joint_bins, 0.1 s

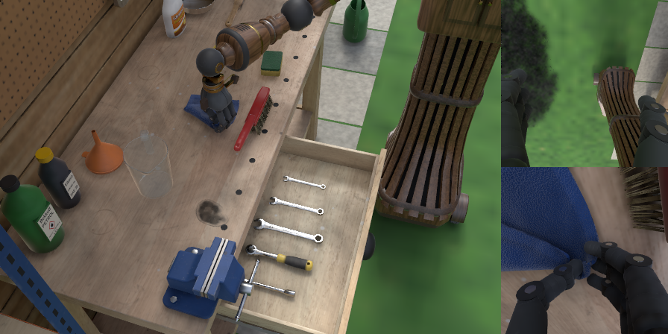R joints 32 50 58 42 -98 -95, 522 -666 194, 0 1 -100, 33 95 1, 8, tips 0 -10 144, 23 9 146, 0 15 147, -23 9 146. L joints -10 141 120 -47 58 -68, 435 370 454, 0 0 -100, 0 -100 0, 126, tips 0 76 145, 23 -74 147, 0 -74 147, -23 -74 147. Torso joints 791. Camera 1517 -176 1350, -58 -23 -78, -32 95 -5

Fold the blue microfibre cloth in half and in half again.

128 128 128 128 128 128 70 128 128 128 128 128 128 128 128 128 128 128 128 128 128 128 128 128 128 255 128 128 128 128 128 128 128 128 128 128 128 128 128
